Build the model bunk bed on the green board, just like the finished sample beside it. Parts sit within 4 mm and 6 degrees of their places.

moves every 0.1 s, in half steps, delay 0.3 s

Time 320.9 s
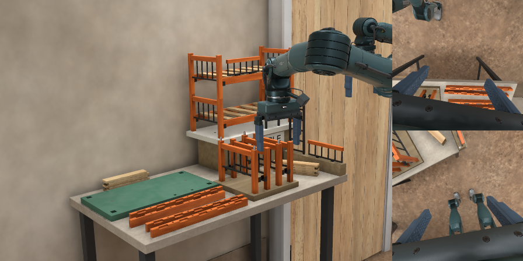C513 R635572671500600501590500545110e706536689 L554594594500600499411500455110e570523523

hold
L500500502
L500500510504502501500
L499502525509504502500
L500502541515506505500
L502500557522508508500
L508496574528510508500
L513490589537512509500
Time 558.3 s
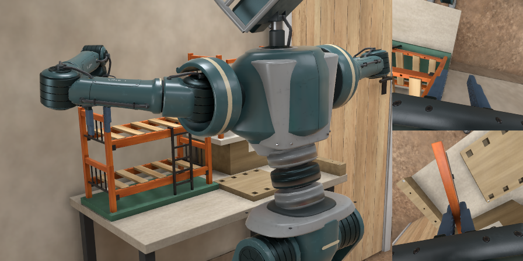C513 R578611708501600501403501475011e640544668 L428583608500600500421500438040e424538534

R411464447500528500500
R411464447500528500500
R413464449498528500500
R414464451500528500500e426468526
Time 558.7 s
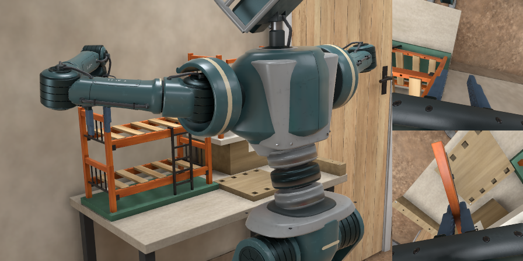C513 R561604698501600501400501493011e630540675 L428583608500600500421500438040e424539534

R412466449500530500500e417462522
R409466448500530500500
R410466450500532502500
R410468452500532502500
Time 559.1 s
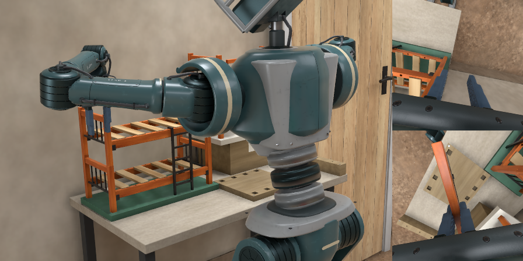C513 R541596687501600501401501514011e613534681 L428583608500600500421500438040e424539534

R410470452498532500500
R408470452498532500500
R408470454500532502500
R406472454500532502500
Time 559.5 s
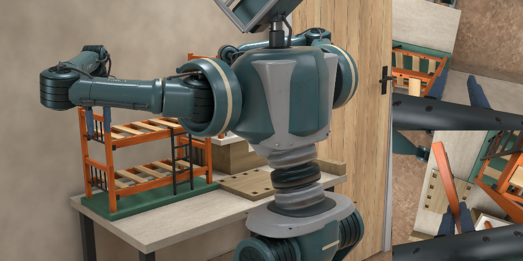C513 R519588674501600501409501541011e592528683 L428583608500600500421500438040e424539534

R406474454500530500500e404476471
R405476455500528500500e404478463
R403480457500524502500
R403484459500522502500
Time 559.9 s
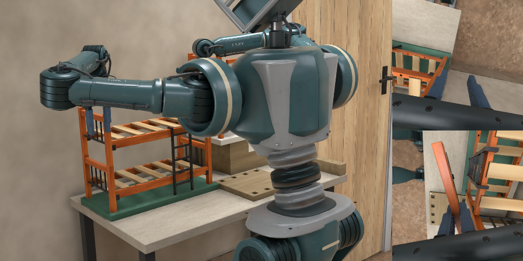C513 R498582664501600500421501561011e571523678 L428583608500600500421500438040e424538534

R402486462500518502500
R400492462500514502500
R403500465502512502500
R423514473502510502500
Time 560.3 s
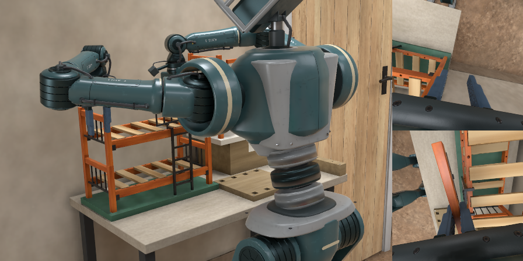C513 R479579656501600500432500573011e550521667 L428583608500600500421500438040e424539534

R447522483500506502500
R474516493
R492506500
hold
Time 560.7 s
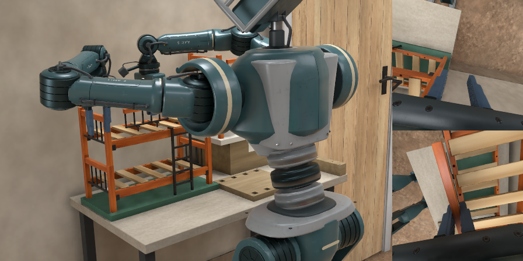C513 R459580648501600501439500579011e534526654 L428583607500600500421500438040e424539534

hold
hold
hold
R500502502
R500508502
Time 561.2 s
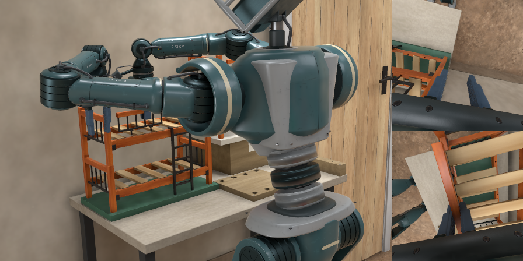C513 R458581648500600501439499579011e533527654 L428583608500600500421500438040e424539534

R500514500
R502520500
R502526500
R500518500
hold
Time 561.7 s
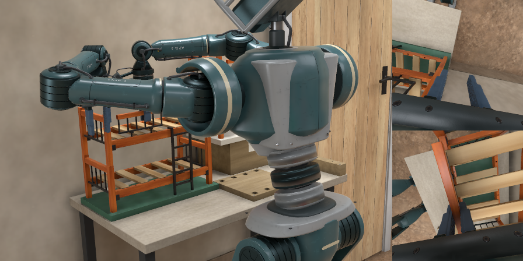C513 R458585648500600501439499579011e533528654 L428583608500600500421500438040e424539534

hold
R500504500498500500521 L504480483
R500500500 L512460461
R500480500 L519450437
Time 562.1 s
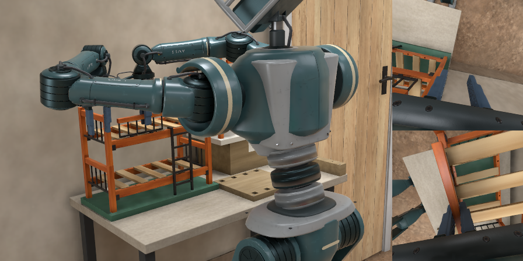C513 R458586648500600501439499579011e533529654 L428583607500600500421500438040e424539534

R500454500 L526450419
R502438498 L529456408
R507434494502500500528 L530466410
R527436484 L523488426
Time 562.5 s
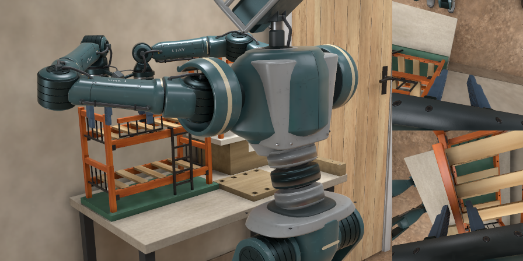C513 R459580648500600500439500579032e533527654 L433572592500600501421500438040e426537523

R551438471500500500500 L517508447
R563446460 L511510473
R570454454
R572466452
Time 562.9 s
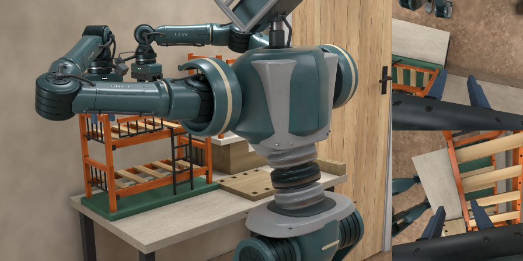C513 R464567644500600501439499579059e538518655 L438570579500600501421501438040e430540509

R569478451 L498502500498500500500
R555498460
R537514472 L500500500
R517514486
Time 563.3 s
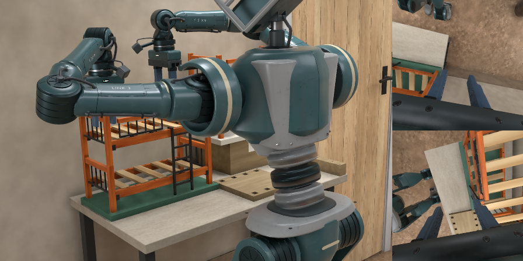C513 R480559634499600501439499579060e550510661 L438570578500600500421500438040e430540508

R505506497
hold
hold
hold
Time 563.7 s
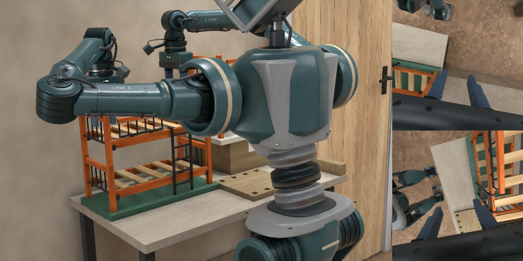C513 R485561630499600501439499579060e553509662 L438570578500600500421500438040e430540508

hold
hold
hold
hold
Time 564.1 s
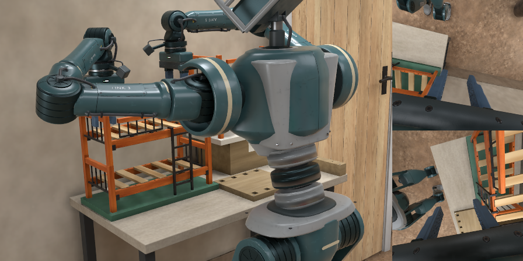C513 R485561630500600501439499579060e553509662 L438570578500600500421500438040e430540508

hold
hold
hold
hold
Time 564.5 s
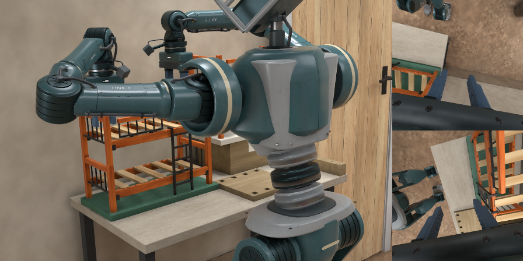C513 R485561630500600500439499579060e553509662 L438570578500600500421500438040e430540508

done
